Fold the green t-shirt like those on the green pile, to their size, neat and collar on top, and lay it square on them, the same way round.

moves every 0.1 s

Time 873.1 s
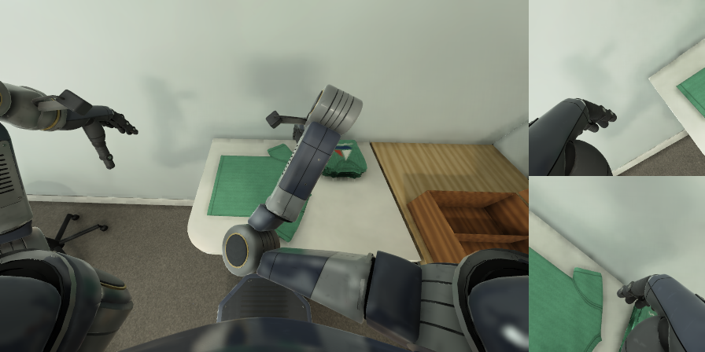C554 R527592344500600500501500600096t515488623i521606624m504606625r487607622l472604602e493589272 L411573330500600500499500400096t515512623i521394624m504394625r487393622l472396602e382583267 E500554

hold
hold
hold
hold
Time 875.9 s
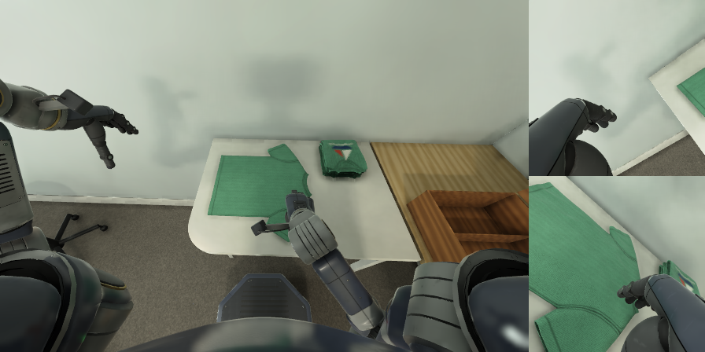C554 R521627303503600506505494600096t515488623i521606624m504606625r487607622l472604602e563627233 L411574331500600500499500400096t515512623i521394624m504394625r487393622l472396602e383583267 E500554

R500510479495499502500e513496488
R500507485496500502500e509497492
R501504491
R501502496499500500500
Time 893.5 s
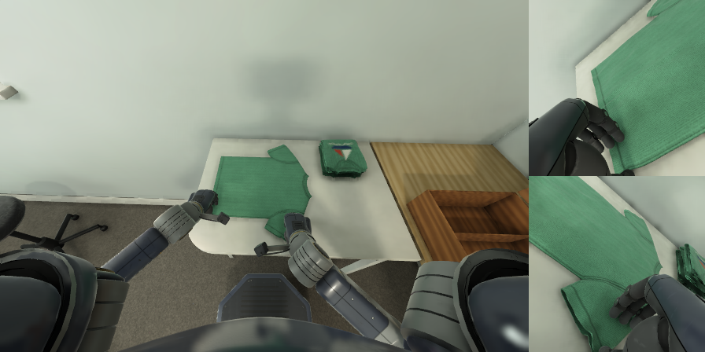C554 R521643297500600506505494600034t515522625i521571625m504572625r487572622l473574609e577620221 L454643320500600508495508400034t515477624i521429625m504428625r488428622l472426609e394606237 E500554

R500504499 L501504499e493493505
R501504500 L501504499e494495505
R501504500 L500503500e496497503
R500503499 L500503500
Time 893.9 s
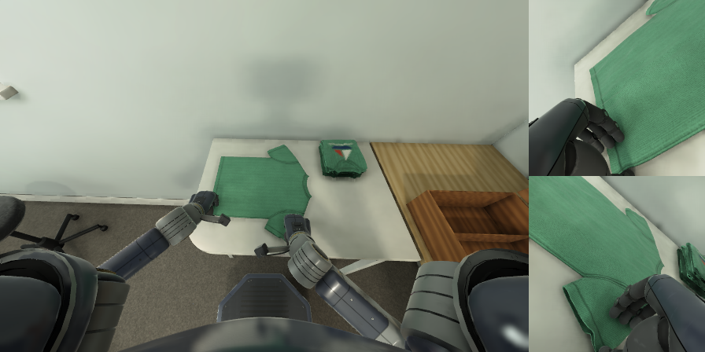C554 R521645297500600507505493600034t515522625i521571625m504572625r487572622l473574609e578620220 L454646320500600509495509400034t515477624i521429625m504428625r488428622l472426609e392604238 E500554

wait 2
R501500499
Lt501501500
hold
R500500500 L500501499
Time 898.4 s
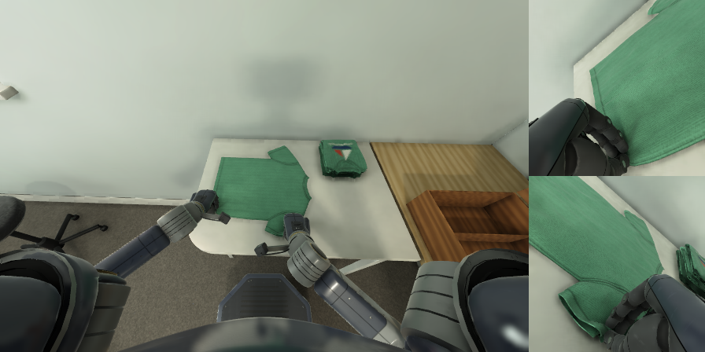C554 R521646299500600509505491600000t516541623i521555625m504556625r487553622l472555610e578620220 L454646322501600509495509401000t516458623i521445625m504442625r488446622l473444609e391603241 E500554

Rt501510497l501497500 Lt501487495i499508497m500504498r500501500l500502500
Rt501512495i500492497m500497499r500498500 Lr500501500
Rt501513495i500491497m500497499
Li500506498
hold
Rr500499500l500499500 L500500500
hold
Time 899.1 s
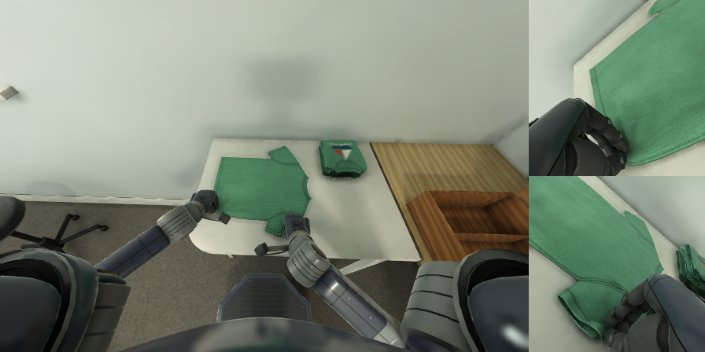C554 R521646299500600509505491599000t515542623i521555625m504553624r487550622l473553610e578620220 L454646322501600509495509401000t515454621i521446625m504443624r488447622l473445609e391603241 E500554

hold
R500498500 L501499500
R500495501 L500497500
R501491502i499490496 L500495500
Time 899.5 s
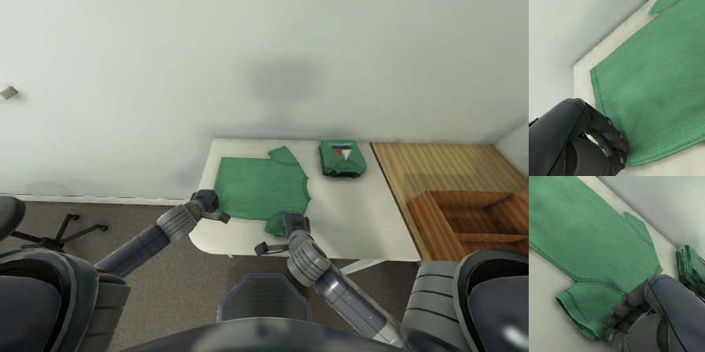C554 R521645299500600508505492600000t515543623i521555625m504553624r487550622l473552610e577620220 L454646322501600509495509400000t515454621i521447624m504443624r488447622l473445609e391603241 E500554

R501489502 L500493500
R500490501 L501493500t502492497
R500491501 L501494500
hold
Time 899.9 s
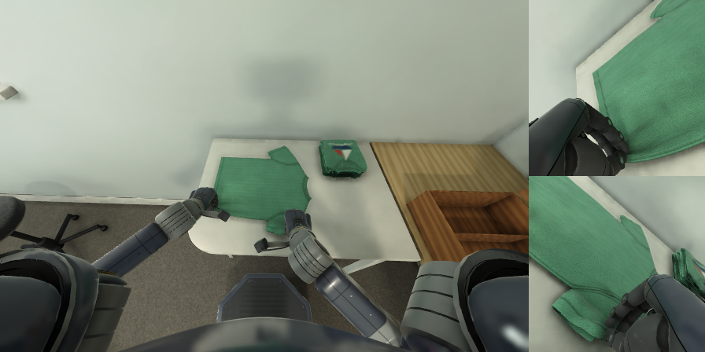C554 R521641300500600509505491600000t515543623i521555625m504553624r487550622l473552610e575622222 L454643322501600509495509400000t515454621i521446625m504443624r488447622l473445609e391603242 E500554

R500498500
L500499499r500501500
R501499499
hold
R501490500 L500497499
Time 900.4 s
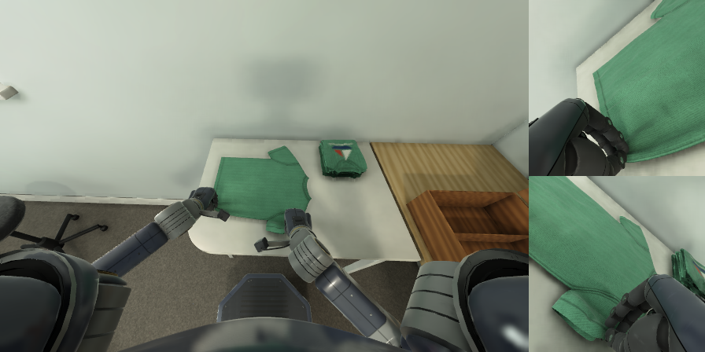C554 R521641300500600509505491600000t515543623i521555625m504553624r487550622l473552610e575622222 L454643322501600509495509400000t515454621i521446625m504443624r488448622l473445609e391603242 E500554

R500477501 L500494499
R500472505 L500492500
R501475511 L500491503
R502479516 L500491505
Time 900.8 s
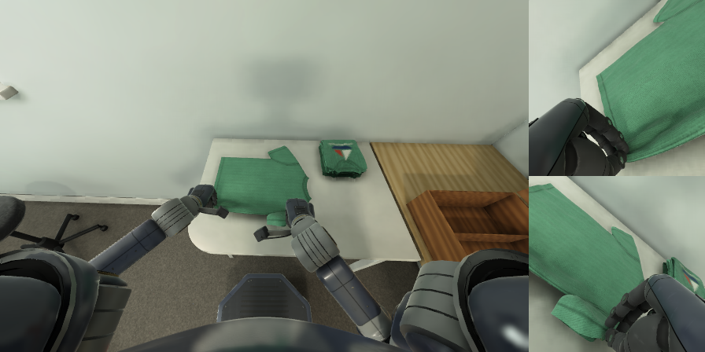C554 R521629304500600509505491600000t515543623i521555625m504553624r487550622l473552610e567625228 L454639323501600509495509400000t515454621i521446625m504443624r488448622l473445609e390602243 E500554

R502481518 L500492506
R502482519 L500493507
R502484521 L501493508
R501487523 L501494508
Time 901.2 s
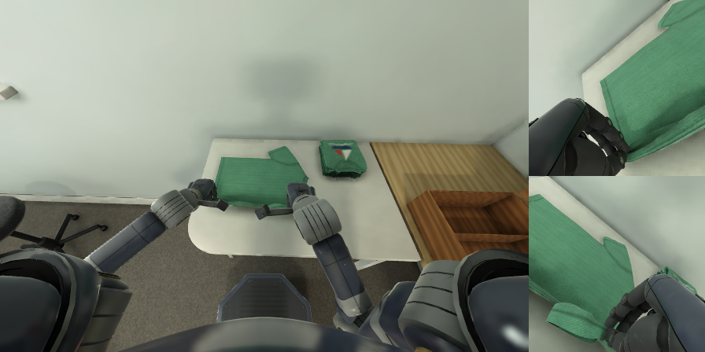C554 R522622314500600508505492600000t515543623i521555625m504553624r487550622l473552610e555628238 L454636327501600509495509400000t515454621i521446625m504443624r488448622l473445609e391603247 E500554

R502490524 L500495508
R502493525 L501497508
R502495525501500500500 L501498509
R502497525 L501498509
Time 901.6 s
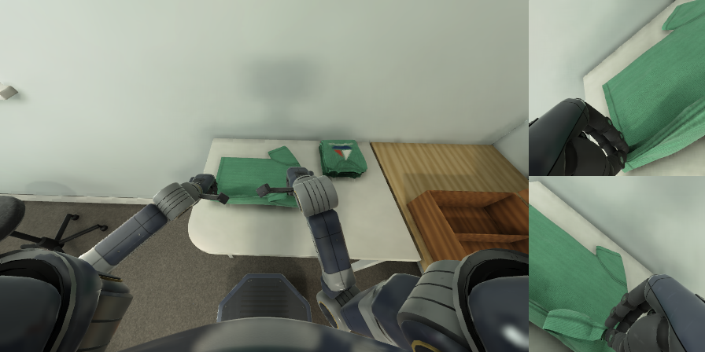C554 R522619325500600509505491600000t515543623i521555625m504553624r487550622l473552610e547628248 L454635331501600509495509400000t515454621i521446625m504443624r488448622l473445609e392604251 E500554

R503500526 L500499509
R502502525 L500501508
R502504522 L500501507
R501503514 L501501505
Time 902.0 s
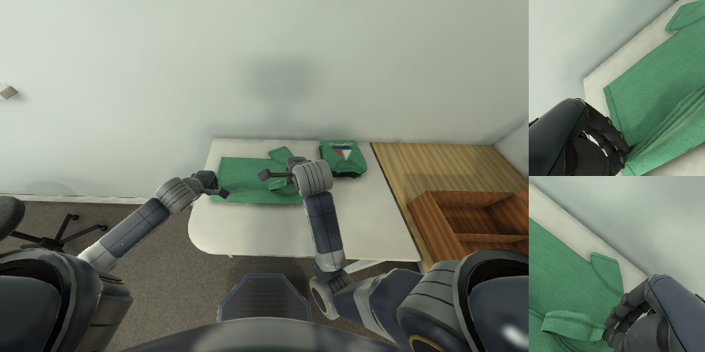C554 R523620336500600508505492600000t515543623i521555625m504553624r487550622l473552610e543627254 L454636335501600509495509400000t515454621i521446625m504443624r488448622l473445609e393604254 E500554

R501501504
hold
hold
hold
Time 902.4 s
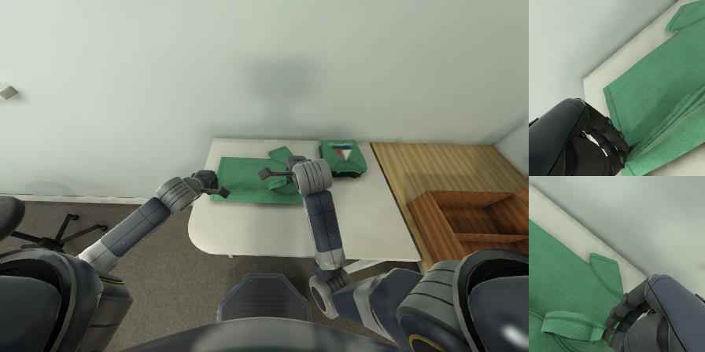C554 R523620336500600509505491599000t515543623i521555625m504553624r487550622l473552610e543626255 L454636335501600509495509400000t515454621i521446625m504443624r488448622l473445609e393604254 E500554

hold
hold
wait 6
R501503509498501500500 L501501502498501501500
R502508518496502500500 L501503505496502501500
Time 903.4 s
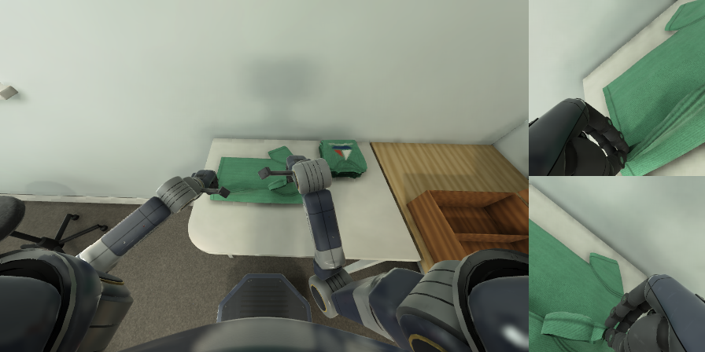C554 R523621338501600508505492600000t515543623i521555625m504553624r487550622l473552610e542626256 L454636335500600507495507400000t515454621i521446625m504443624r488448622l473445609e393604256 E500554

R502510521495502500500 L501503506495502500500
R502511519494501501500 L501503505494501500500
R502513517494500501500e490495514 L501503504494500501500
R502514516494500500500 L501503504494500501500
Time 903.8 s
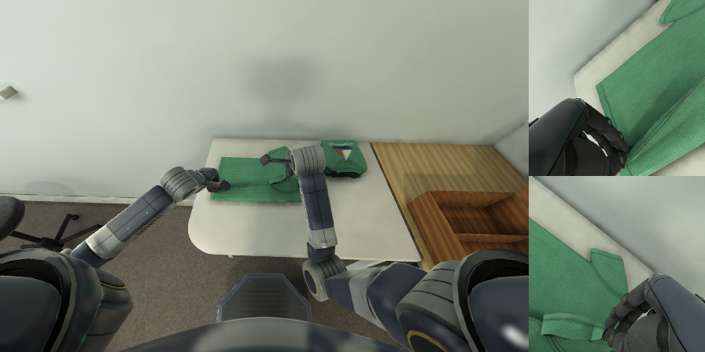C554 R524626345500600499507501600000t515543623i521555625m504553624r487550622l473552610e538624263 L454638337500600500493500400000t515454621i521446625m504443624r488448622l473445609e393602262 E500554

R501515514494500500500 L501503504494500500500
R502516513494500501500 L501504504494500500500
R501517511494500501500 L500504504494500501500
R501515509495500500500 L501504504494500501500
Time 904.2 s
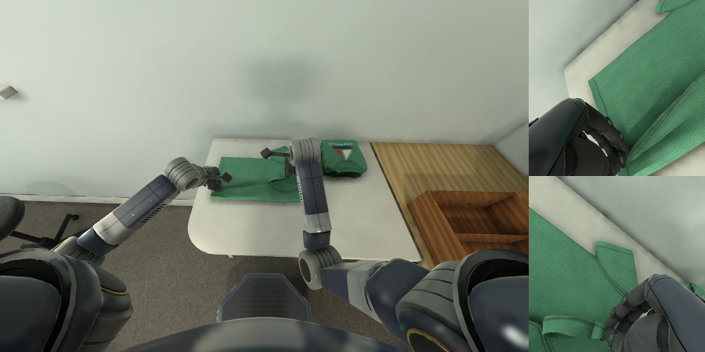C554 R524634352499599488507512599000t515543623i521555625m504553624r487550622l473552610e536621268 L454640339499599489493489401000t515454621i521446625m504443624r488448622l473445609e394600268 E500554

R502513506495500500500 L501504504494500500500
R501512504494500501500 L501503504494500500500
R501510503494500501500 L501503504494500501500
R501508503495500500500 L501503504494500501500
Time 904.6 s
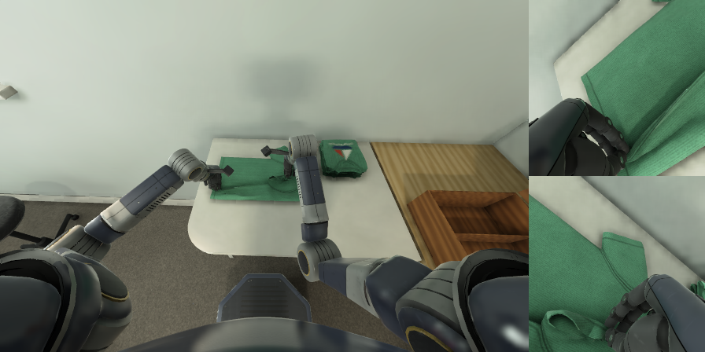C554 R524639355498598479507521598000t515543623i521555625m504553624r487550622l473552610e535620272 L454642341498598479493479402000t515454621i521446625m504443624r488448622l473445609e396599274 E500554

R501504501497500500500
hold
hold
hold
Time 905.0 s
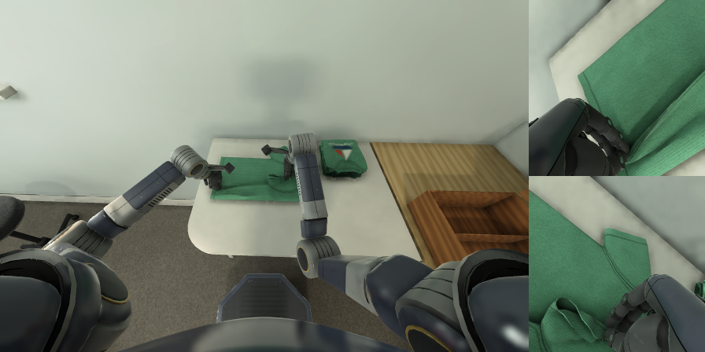C554 R525640355498597476507524597000t515543623i521555625m504553624r487550622l473552610e535619273 L454642342498597476493476403000t515454621i521446625m504443624r488448622l473445609e396598275 E500554

R500500499500500500500
R500500498
R500499496 L500500498
R501499493 L500500497
